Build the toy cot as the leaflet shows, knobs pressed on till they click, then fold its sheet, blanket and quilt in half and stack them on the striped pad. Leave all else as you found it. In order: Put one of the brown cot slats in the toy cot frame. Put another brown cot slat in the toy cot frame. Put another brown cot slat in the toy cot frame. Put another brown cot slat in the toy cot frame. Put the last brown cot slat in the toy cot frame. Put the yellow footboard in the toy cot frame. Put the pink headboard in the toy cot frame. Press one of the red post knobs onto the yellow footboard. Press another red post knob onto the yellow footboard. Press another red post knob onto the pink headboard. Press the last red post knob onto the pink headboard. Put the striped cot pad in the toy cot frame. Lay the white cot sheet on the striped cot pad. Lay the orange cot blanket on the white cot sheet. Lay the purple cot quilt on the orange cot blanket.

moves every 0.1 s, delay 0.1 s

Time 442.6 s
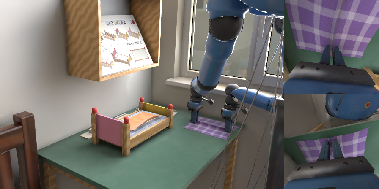C517 R622663620500600500441500419013e675602561 L581663651500600500441500419014e577580575

R500502501499500500497
L500505499500500500497
R500502500500500500497
L500504498499500500497
R500502500500500500497
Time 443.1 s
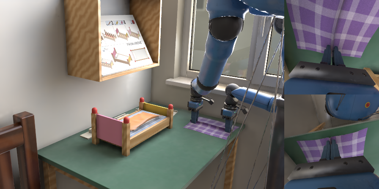C517 R622663620500600500441500419006e674602561 L581663651500600500441500419008e577580575

L500504499500500500497
hold
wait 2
R500502500500500500508
hold
hold
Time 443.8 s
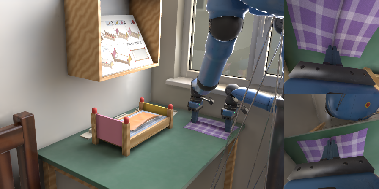C517 R622663620500600500441500419003e675602561 L581663651499600501442500419003e577580575

L500505499
hold
L500504498
hold
hold
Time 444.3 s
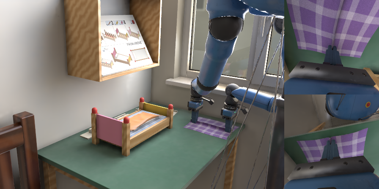C517 R622663620500600500441500419003e675602561 L581663651499600501442500419003e577580574

hold
hold
L500505499
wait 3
R500502500499500500490
hold
hold
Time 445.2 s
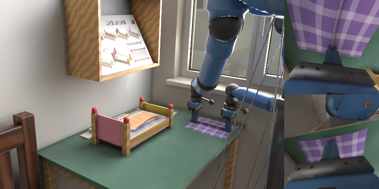C517 R622663620500600500441500419003e674602561 L581663651499600501442500419003e577580575

hold
hold
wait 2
R500500500 L500503498
R500495500e500493499 L500498498e499493501
R500488500e500485499 L500490499e500483502
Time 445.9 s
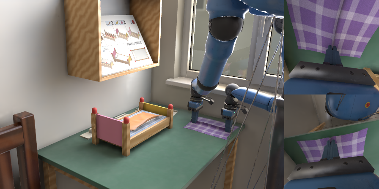C517 R622662620500600500441500419003e675601561 L581663650499600500441500419003e577579574

R500480500e500480499 L500481500e500479501
R500475500e500479499 L500475499e499481499
R500474500e500479499 L500473499e499481498
R500476500e500479499 L500476500e499480499
R500479500e500479499 L500480500e500479501
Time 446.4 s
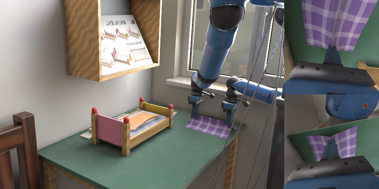C517 R622649620500600500441500419003e674589561 L581650650500600500441500419003e577568574

R500481500e500479499 L500481500e500479501
R500480500e500479499 L500479500e500479500
R500479500e500479499 L500478499e500479500
R500479500e500479499 L500479499e500479501
R500480500e500479499 L500480500e500478501
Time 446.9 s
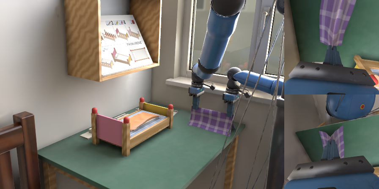C517 R622639621500600500441500419003e674577561 L581640650500600500441500419003e577556574

R500481500e500479499 L500481500e500478502
R500485500e500479500 L500485500e500476503
R500491500e500486500 L500491500e500483503
Le500494502
hold
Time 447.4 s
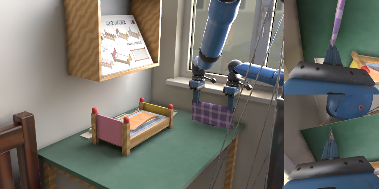C517 R622631621500600500441500419003e674569561 L581632650500600500441500419003e577547575

hold
hold
hold
hold
hold
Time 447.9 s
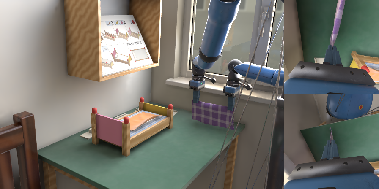C517 R622631621500600500441500419003e674569561 L581632650500600500441500419003e577547575

hold
hold
hold
hold
hold
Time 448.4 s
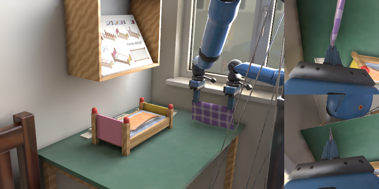C517 R622631621500600500441500419003e674569561 L581632650500600500441500419003e577547575

hold
hold
hold
hold
R499499498501498500500 L497498497500499499500
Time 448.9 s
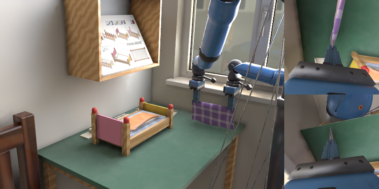C517 R622631621500600500441500419003e674569561 L581632650500600500441500419003e577547575

R497498497502497500500 L495495493501497498500
R496496495502496499500 L492494489501496498500
R495493493502495499500 L489493485502495499500
R494492492503493498500 L487492482503493499500
R493491492503492498500 L485491479503492498500
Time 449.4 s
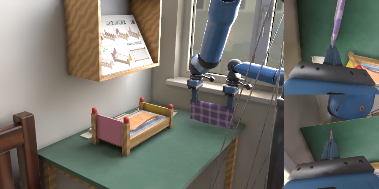C517 R620629618502600504449504414003e678568561 L576628644502600504449504414003e574557562

R492491492503491498500 L484491478503491498500
R491491492503491498500 L484492478503491498500
R491491493504491499500 L484492479503491498500
R491492493504491499500 L485492479503491499500
R491492493503491498500 L485492478503491499500
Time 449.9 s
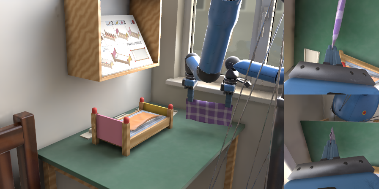C517 R615624613503599512465512407003e681568565 L568623631505599511465512407003e571566545

R490491493503491498500 L485493477503491499500
R490492493504491499500 L484493478503490499500
R490493493504490499500 L485493478504490499500
R490493494503490499500 L486493478504491499500
R490493494503491500500 L486493478503491499500
